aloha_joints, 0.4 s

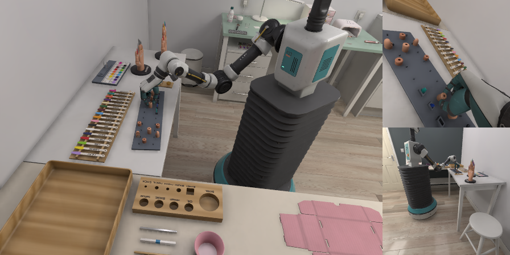R joints 39 13 90 10 -85 4, 617 -322 817, 0 0 -100, 100 -9 0, 7, tips 15 30 124, 15 60 126, 7 44 74, -10 40 66, -21 39 59. Torso joints 246. Base. Camera 996 559 1516, -44 -60 -66, -85 53 8
[0.685, 0.229, 1.571, 0.175, -1.486, 0.074, 0.07, 0.015, 0.030, 0.124, 0.015, 0.060, 0.126, 0.007, 0.044, 0.074, -0.010, 0.040, 0.066, -0.021, 0.039, 0.059, 0.246, 0.000, 0.000, 0.000]

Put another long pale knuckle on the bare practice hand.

[0.691, 0.238, 1.576, 0.183, -1.497, 0.075, 0.00, 0.016, 0.039, 0.122, 0.017, 0.050, 0.123, 0.007, 0.044, 0.072, -0.010, 0.040, 0.064, -0.021, 0.039, 0.057, 0.246, 0.000, 0.000, 0.000]
